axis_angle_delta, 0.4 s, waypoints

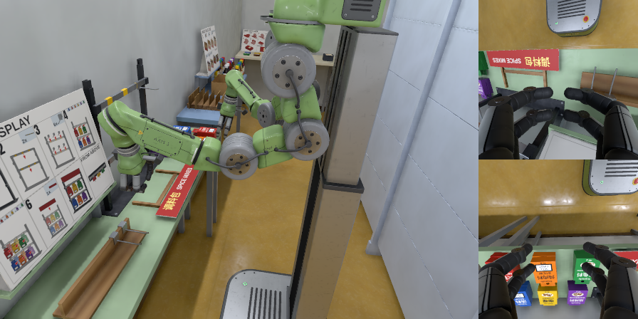R 329 -459 120, 17 0 -99, 0 100 0, 79, tips 18 -48 147, 18 47 147, -18 47 147, -18 -47 147. L 474 148 179, 1 -35 -94, 2 94 -35, 14, tips 18 15 130, 18 -15 131, -18 -15 130, -18 15 130. Base. Camera 97 903 698, 10 -88 -47, -99 -14 6

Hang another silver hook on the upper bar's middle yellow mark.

right position: 0.0 0.0 0.0; gripper: 7.9; thumb: 0.0 0.0 0.0; index: 0.0 0.1 -0.1; middle: 0.0 0.1 -0.1; ring: 0.0 0.0 0.0
left position: 0.5 11.8 -11.3; rotation: 0.86 0.50 -0.12 0.5; index: 0.0 0.0 0.0; middle: 0.0 0.0 0.0; ring: 0.0 0.0 0.0
base: 0.0 0.0 0.0
